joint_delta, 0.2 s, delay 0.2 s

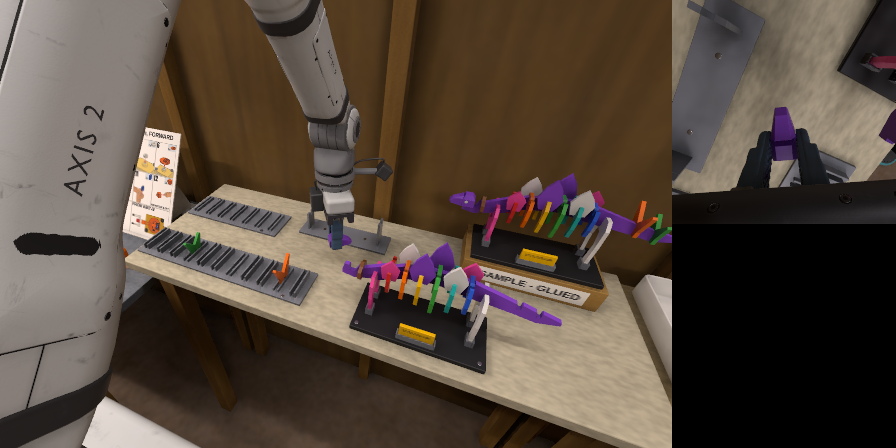R joints -1 34 109 -2 39 60, 558 0 64, -4 -3 -100, -85 -53 5, 21. Torso joints 505. Base. Camera 109 -178 471, 74 29 -61, 37 -93 1

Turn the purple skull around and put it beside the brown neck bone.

R499480515471514340479 B500500500
